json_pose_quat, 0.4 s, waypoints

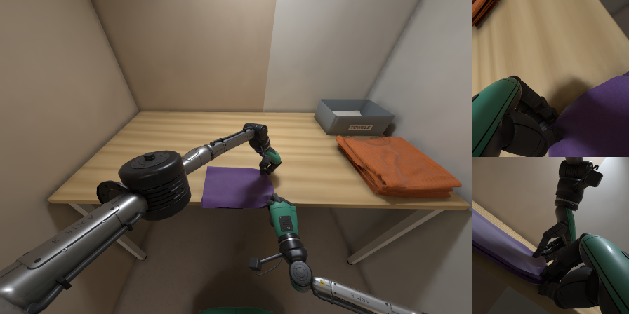R 446 -121 12, 77 4 -64, 63 6 77, 0, tips 16 40 125, 22 54 127, 4 55 126, -13 47 122, -27 49 110. L 595 -121 20, 8 22 -97, -18 96 20, 2, tips 15 -37 124, 22 -54 127, 2 -52 128, -13 -47 122, -27 -49 110. Base. Head 0 34. Camera 142 -1 505, 75 0 -66, 0 -100 0
{"right": {"position": [0.446, -0.121, 0.012], "rotation": [0.299, 0.613, 0.666, 0.303], "gripper": 0.000, "thumb": [0.016, 0.040, 0.125], "index": [0.022, 0.054, 0.127], "middle": [0.004, 0.055, 0.126], "ring": [-0.013, 0.047, 0.122], "little": [-0.027, 0.049, 0.110]}, "left": {"position": [0.595, -0.121, 0.020], "rotation": [0.051, -0.085, 0.989, 0.107], "gripper": 0.002, "thumb": [0.015, -0.037, 0.124], "index": [0.022, -0.054, 0.127], "middle": [0.002, -0.052, 0.128], "ring": [-0.013, -0.047, 0.122], "little": [-0.027, -0.049, 0.110]}, "base": [0.000, 0.000, 0.000], "head": [0.001, 0.600]}

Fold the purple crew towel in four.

{"right": {"position": [0.447, -0.118, 0.025], "rotation": [0.337, 0.594, 0.676, 0.279], "thumb": [0.022, 0.084, 0.097], "index": [0.018, 0.024, 0.112], "middle": [0.005, 0.042, 0.119], "ring": [-0.012, 0.047, 0.122]}, "left": {"position": [0.595, -0.117, 0.031], "rotation": [0.060, -0.096, 0.989, 0.099], "gripper": 0.000, "thumb": [0.021, -0.080, 0.099], "index": [0.018, -0.025, 0.112], "middle": [0.006, -0.035, 0.118], "ring": [-0.013, -0.047, 0.121], "little": [-0.028, -0.050, 0.110]}}
